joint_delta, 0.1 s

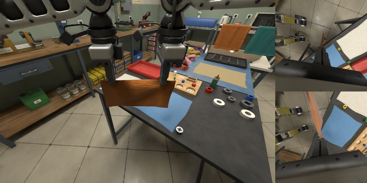R joints 126 26 -108 96 -58 87 -26, 417 -83 248, 0 0 -100, 100 1 0, 2. L joints 111 28 -89 97 110 -99 -20, 416 85 248, 0 -1 -100, 100 0 0, 2. Torso joints 373. Base. Head 0 39. Camera 126 0 437, 78 0 -63, 0 -100 0

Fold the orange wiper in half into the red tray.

R500500501501500500500499 L500500500501500500501498 B505500571 E501500
